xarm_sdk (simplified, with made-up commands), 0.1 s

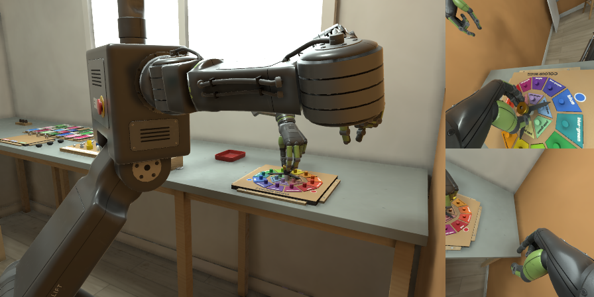R 426 -310 221, 1 0 -100, 100 0 1, 13, tips 15 27 124, 15 67 125, 7 44 74, -10 40 66, -22 39 60. L 507 0 64, 0 -1 -100, 29 96 -1, 26, tips 19 -27 124, 24 -70 125, 5 -67 125, -10 -43 56, -22 -42 51. Base. Camera -198 -805 372, 48 84 -23, 87 -50 0
right.set_servo_cartesian([426.5, -309.9, 221.1, 179.5, 0.1, 90.2])
right.set_gripper_position(116)
right.move_thumb(15.1, 27.1, 124.1)
right.move_index(15.4, 66.7, 125.5)
right.move_middle(6.7, 43.9, 74.2)
right.move_ring(-9.8, 40.4, 65.7)
right.move_little(-21.7, 38.5, 59.6)
left.set_servo_cartesian([507.2, 0.3, 64.4, -179.6, -0.1, 163.1])
left.set_gripper_position(233)
left.move_thumb(19.2, -26.9, 123.9)
left.move_index(23.8, -69.8, 125.3)
left.move_middle(4.9, -66.6, 125.0)
left.move_ring(-10.1, -42.6, 56.2)
left.move_little(-21.9, -41.9, 51.1)
base.move(0.0, 0.0, 0.0)

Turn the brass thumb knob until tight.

right.set_servo_cartesian([426.6, -309.8, 221.1, 179.5, 0.0, 90.2])
right.set_gripper_position(114)
right.move_thumb(15.2, 27.0, 124.1)
right.move_index(15.2, 66.3, 125.1)
right.move_middle(6.6, 44.0, 74.3)
right.move_ring(-9.8, 40.4, 65.5)
right.move_little(-21.3, 38.4, 59.1)
left.set_servo_cartesian([507.6, 0.3, 81.3, -179.6, -0.2, 162.6])
left.set_gripper_position(375)
left.move_thumb(16.2, -18.9, 123.9)
left.move_index(23.8, -74.8, 125.3)
left.move_middle(5.9, -76.6, 125.0)
left.move_ring(-10.1, -40.6, 62.2)
left.move_little(-20.9, -39.9, 56.1)
